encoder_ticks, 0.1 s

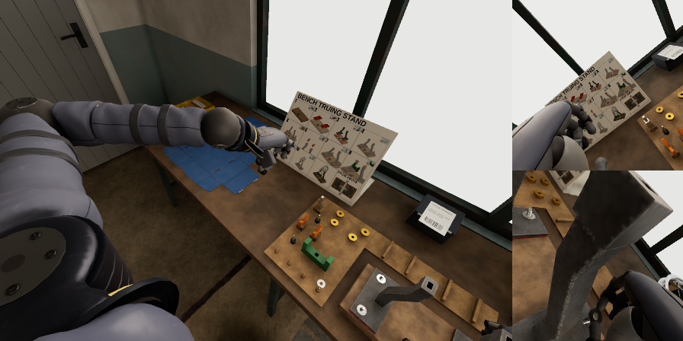R joints 64 76 -105 109 34 -25 51, 454 -344 72, 0 0 -100, 95 30 0, 9, tips 18 30 107, 18 63 109, 6 45 65, -10 43 57, -21 42 52. L joints 84 74 -90 130 47 -53 55, 500 239 299, 20 -6 -98, -95 25 -21, 21, tips 17 -22 106, 17 -72 108, 6 -43 74, -10 -40 66, -21 -39 60. Torso joints 745. Base. Head 34 45. Camera 116 45 708, 58 39 -71, 56 -83 0
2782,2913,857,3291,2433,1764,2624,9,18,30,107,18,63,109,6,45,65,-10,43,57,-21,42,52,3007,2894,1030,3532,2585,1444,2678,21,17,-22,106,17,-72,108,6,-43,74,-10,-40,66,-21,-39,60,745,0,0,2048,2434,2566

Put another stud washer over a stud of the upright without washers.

2798,2909,831,3286,2416,1775,2641,0,17,33,105,19,57,106,6,45,65,-10,43,57,-21,41,53,3007,2895,1030,3534,2585,1443,2679,20,16,-23,106,17,-72,108,6,-43,74,-10,-40,66,-21,-39,60,744,0,0,2048,2434,2566
